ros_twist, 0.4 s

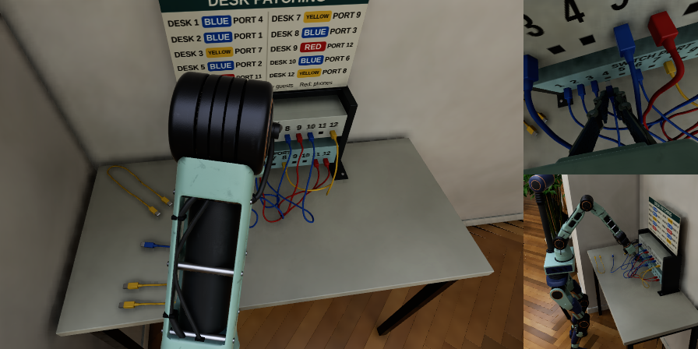R 619 -23 104, 52 8 -85, 15 -99 0, 13. Base. Camera 23 -75 820, 64 -1 -77, 1 -100 2

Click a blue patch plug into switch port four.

twist: {linear: {x: 0.009, y: 0.003, z: -0.005}, angular: {x: 0.00, y: 0.00, z: 0.00}}
gripper: {position: 0.000}
cmd_vel: {linear: {x: 0.000, y: 0.000}, angular: {z: 0.000}}
